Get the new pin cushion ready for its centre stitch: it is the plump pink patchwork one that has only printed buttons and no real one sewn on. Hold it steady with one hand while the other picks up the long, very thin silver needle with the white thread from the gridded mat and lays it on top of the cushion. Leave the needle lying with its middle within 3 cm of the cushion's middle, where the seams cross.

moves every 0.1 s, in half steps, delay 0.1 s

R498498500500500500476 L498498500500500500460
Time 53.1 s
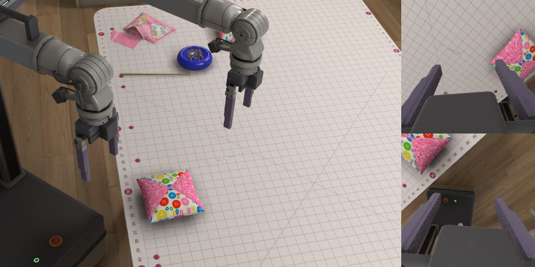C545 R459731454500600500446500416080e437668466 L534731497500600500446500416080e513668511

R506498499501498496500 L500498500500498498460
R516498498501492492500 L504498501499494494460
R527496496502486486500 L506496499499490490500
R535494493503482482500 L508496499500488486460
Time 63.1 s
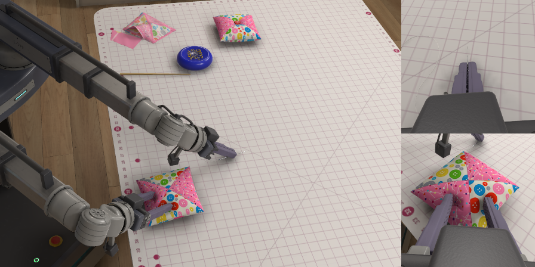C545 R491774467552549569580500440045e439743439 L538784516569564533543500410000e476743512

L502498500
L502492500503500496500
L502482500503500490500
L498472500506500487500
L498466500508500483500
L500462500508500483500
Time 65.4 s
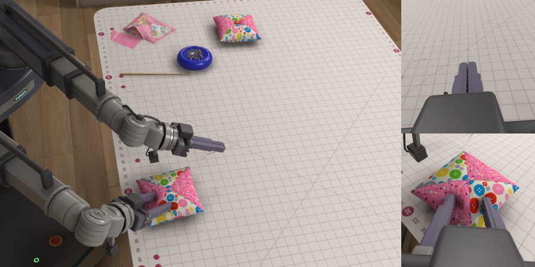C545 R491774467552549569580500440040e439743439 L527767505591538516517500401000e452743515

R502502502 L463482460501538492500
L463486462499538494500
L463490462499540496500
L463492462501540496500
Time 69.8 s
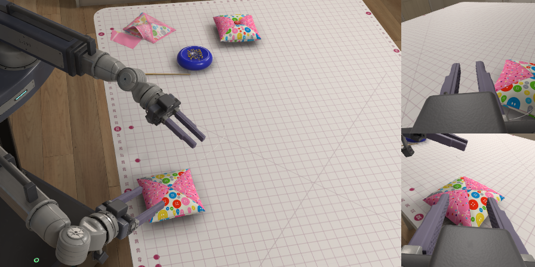C545 R484761458558528577580500440055e432743429 L514758501572523435433500426023e447743554

R452482439506500497500
R467492459
R484496482
hold
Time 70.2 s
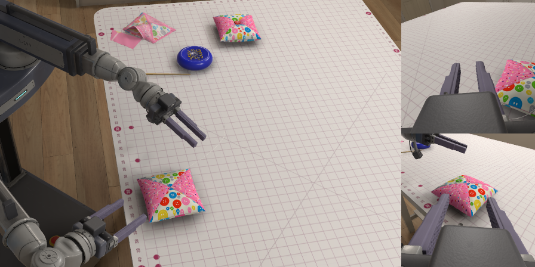C545 R476759447559524577580501440055e423743418 L514758501572523435433501426023e447743555

hold
R500498500
hold
hold
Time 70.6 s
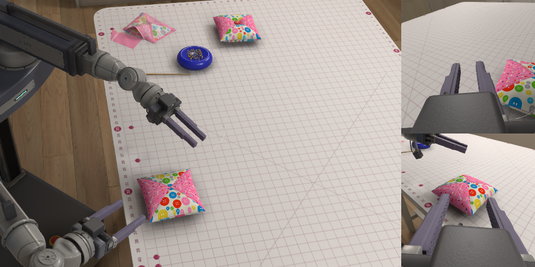C545 R476759447558524578580501440055e423743417 L514758501572523435433501426023e447743555

hold
hold
hold
hold
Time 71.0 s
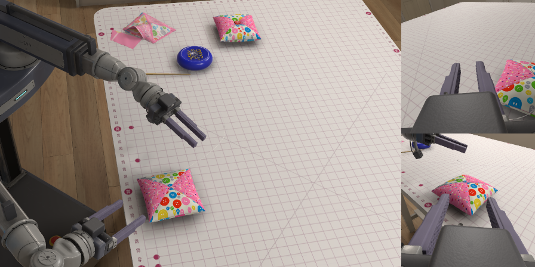C545 R476759447558524578580501440055e423743417 L514758501572523435433501426023e447743555

hold
hold
hold
hold
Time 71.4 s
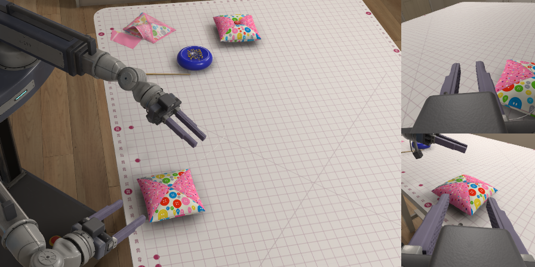C545 R476759447558524578580501440055e423743417 L514758501572523435433501426023e447743555

hold
hold
hold
hold
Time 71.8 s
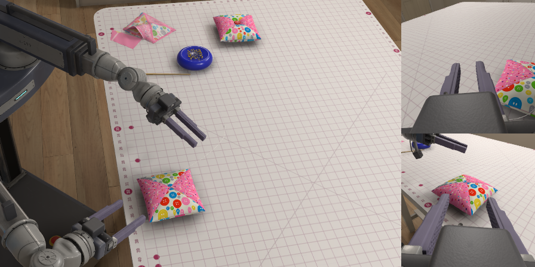C545 R476759447558524578580501440055e423743417 L514758501572523435433501426023e447743555

hold
hold
hold
hold
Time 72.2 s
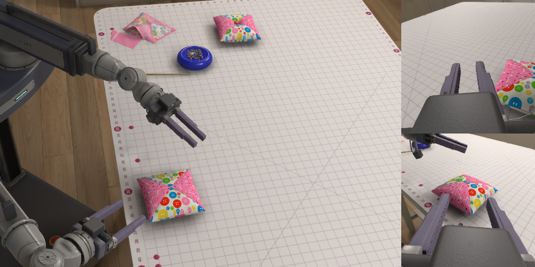C545 R476759447558524578580501440055e423743417 L514758501572523435433501426023e447743555

hold
hold
hold
hold
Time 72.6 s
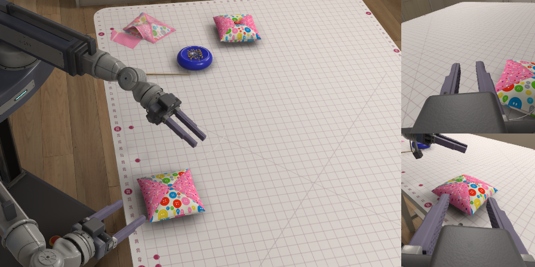C545 R476759447558524578580501440055e423743417 L514758501572523435433501426023e447743555

hold
hold
hold
hold
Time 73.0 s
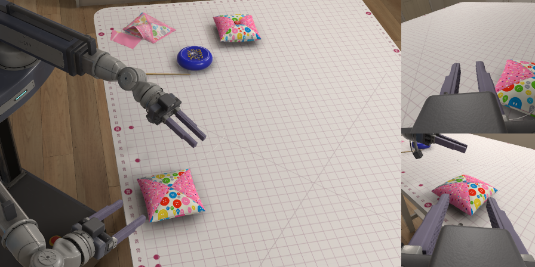C545 R476759447558524578580501440055e423743417 L514758501572523435433501426023e447743555

hold
hold
hold
hold
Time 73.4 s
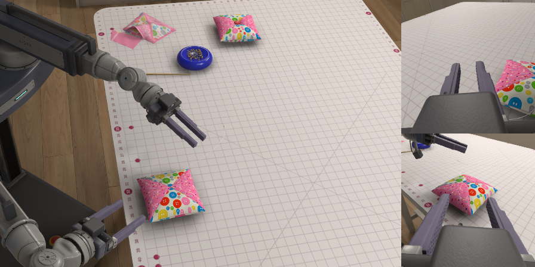C545 R476759447558524578580501440055e423743417 L514758501572523435433501426023e447743555

done
